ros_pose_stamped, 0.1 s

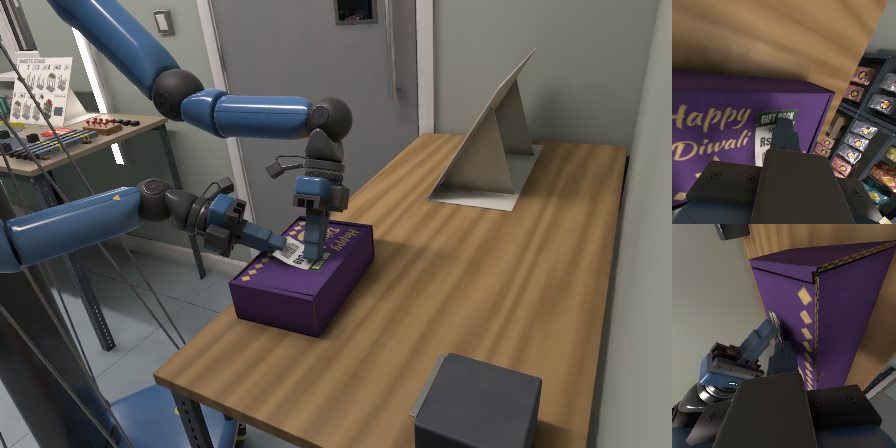R 486 -94 95, 91 -13 -41, -38 17 -91, 0. L 549 -121 90, -21 -46 -87, -36 -79 50, 0. Base. Camera 645 -820 513, -7 88 -47, 99 2 -10
right_pose: {position: {x: 0.4862, y: -0.0936, z: 0.0949}, orientation: {x: -0.512, y: 0.664, z: -0.390, w: 0.382}}
right_gripper: {position: 0.0003}
left_pose: {position: {x: 0.5490, y: -0.1212, z: 0.0900}, orientation: {x: 0.944, y: -0.205, z: -0.054, w: 0.254}}
left_gripper: {position: 0.0000}
base: {forward: 0.0000, left: 0.0000, turn_left: 0.000}

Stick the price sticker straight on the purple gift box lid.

right_pose: {position: {x: 0.4854, y: -0.0938, z: 0.0954}, orientation: {x: -0.513, y: 0.664, z: -0.389, w: 0.382}}
right_gripper: {position: 0.0113}
left_pose: {position: {x: 0.5492, y: -0.1212, z: 0.0848}, orientation: {x: 0.944, y: -0.204, z: -0.054, w: 0.253}}
left_gripper: {position: 0.0047}
